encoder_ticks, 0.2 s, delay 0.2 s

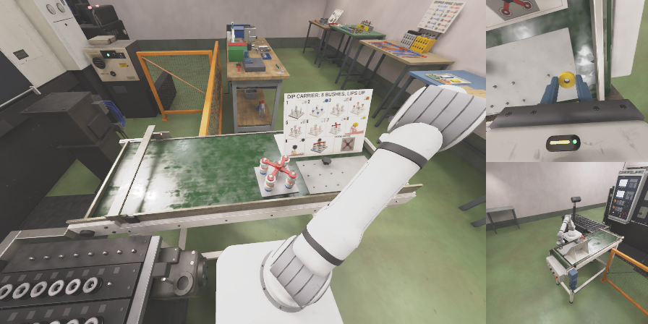R joints 54 38 78 0 64 -47, 426 -507 78, 0 0 -100, -12 -99 0, 31. Torso joints 517. Base. Head -6 48. Camera 2 142 597, 66 -7 -74, -10 -100 0
2664,2482,2932,2047,2780,1510,31,517,0,0,2048,1983,2595

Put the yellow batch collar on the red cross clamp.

2626,2395,3058,2048,2742,1543,0,517,0,0,2048,1983,2595
